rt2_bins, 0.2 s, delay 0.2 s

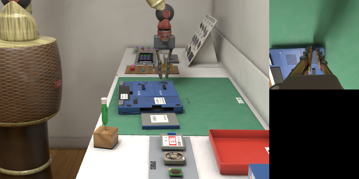R 628 228 66, -1 0 -100, 96 27 -1, 14. Base. Camera 939 -1521 511, -24 93 -28, 97 25 -1

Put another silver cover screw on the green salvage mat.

0 128 129 122 128 128 128 228 128 128 128
